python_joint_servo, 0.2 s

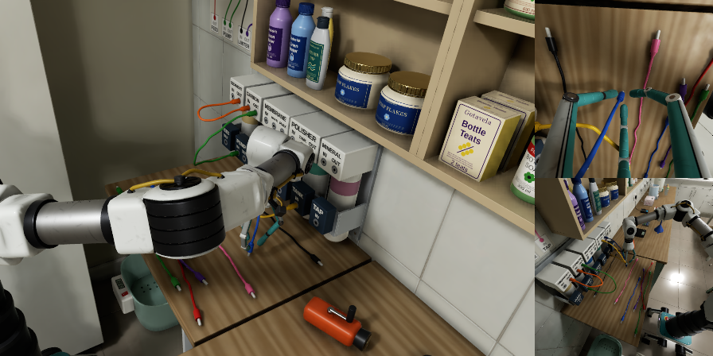R joints 118 47 -122 83 -67 76 58, 599 -235 58, -2 9 -100, -87 48 6, 26, tips 0 -20 199, 17 10 198, -17 10 198. Torso joints 288. Base. Camera 126 -899 780, 51 67 -54, 82 -57 8
arm.servo_j([2.063, 0.813, -2.133, 1.449, -1.177, 1.325, 1.012])
arm.gripper.move(0.026)
arm.move_thumb(0.000, -0.020, 0.199)
arm.move_index(0.017, 0.010, 0.198)
arm.move_middle(-0.017, 0.010, 0.198)
torso.move(0.288)
base.move(0.000, 0.000, 0.000)

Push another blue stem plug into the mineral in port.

arm.servo_j([2.054, 0.795, -2.129, 1.432, -1.173, 1.320, 1.012])
arm.gripper.move(0.032)
arm.move_thumb(0.000, -0.023, 0.199)
arm.move_index(0.020, 0.011, 0.200)
arm.move_middle(-0.020, 0.011, 0.200)
